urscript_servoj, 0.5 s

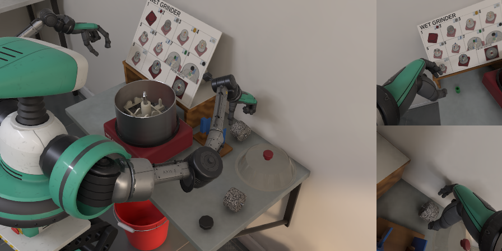R joints 77 28 -52 66 32 -76 39, 725 -235 102, -2 -7 -100, 97 -23 0, 84, tips 15 -3 124, 23 97 125, 6 96 125, -10 40 66, -22 39 60. L joints 52 70 -20 102 86 -62 19, 586 320 255, 15 -39 -91, -97 10 -20, 40, tips 15 -19 124, 24 -74 125, 7 -74 125, -10 -40 66, -22 -39 59. Torso joints 172. Base. Camera -284 -747 1050, 60 45 -67, 60 -80 0
servoj([1.3465, 0.4858, -0.9044, 1.1498, 0.5643, -1.3239, 0.6840]) # right
rq_move(31) # right
set_thumb([0.015, -0.003, 0.124]) # right
set_index([0.023, 0.097, 0.125]) # right
set_middle([0.006, 0.096, 0.125]) # right
set_ring([-0.010, 0.040, 0.066]) # right
set_little([-0.022, 0.039, 0.060]) # right
servoj([0.9146, 1.2224, -0.3408, 1.7745, 1.5031, -1.0786, 0.3254]) # left
rq_move(148) # left
set_thumb([0.015, -0.019, 0.124]) # left
set_index([0.024, -0.074, 0.125]) # left
set_middle([0.007, -0.074, 0.125]) # left
set_ring([-0.010, -0.040, 0.066]) # left
set_little([-0.022, -0.039, 0.059]) # left
set_torso([0.172])
set_base([0.000, 0.000, 0.0000])

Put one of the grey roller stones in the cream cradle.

servoj([1.3112, 0.4931, -0.9063, 1.1453, 0.5694, -1.2687, 0.6531]) # right
rq_move(32) # right
set_little([-0.021, 0.039, 0.060]) # right
servoj([0.9141, 1.2234, -0.3409, 1.7763, 1.5012, -1.0786, 0.3275]) # left
rq_move(149) # left
set_index([0.024, -0.075, 0.125]) # left
set_base([0.000, 0.000, -0.0004])
